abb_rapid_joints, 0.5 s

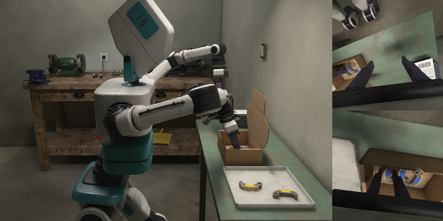R joints 112 20 -108 103 88 -72 82, 499 -43 883, 35 1 -94, -3 100 0, 31. L joints 129 54 -107 96 116 -96 31, 455 279 1023, 7 -10 -99, 19 98 -9, 90. Torso joints 260. Base. Camera 254 -1210 1418, -4 96 -28, 100 4 -1
T_ROB_R: MoveAbsJ [112.2,19.8,-107.9,102.9,88.0,-72.0,81.6], vmax, fine, tool0;
T_ROB_R: g_MoveTo 30.8;
T_ROB_L: MoveAbsJ [129.2,54.3,-107.0,96.0,115.7,-96.2,30.8], vmax, fine, tool0;
T_ROB_L: g_MoveTo 90.0;
Set_torso [260.2];
Set_base [0.0,0.0,0.0];

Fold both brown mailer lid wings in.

T_ROB_R: MoveAbsJ [116.9,21.6,-102.9,100.2,95.5,-77.3,74.1], vmax, fine, tool0;
T_ROB_R: g_MoveTo 69.8;
T_ROB_L: MoveAbsJ [127.4,45.5,-104.1,89.6,117.1,-93.6,26.5], vmax, fine, tool0;
T_ROB_L: g_MoveTo 66.3;
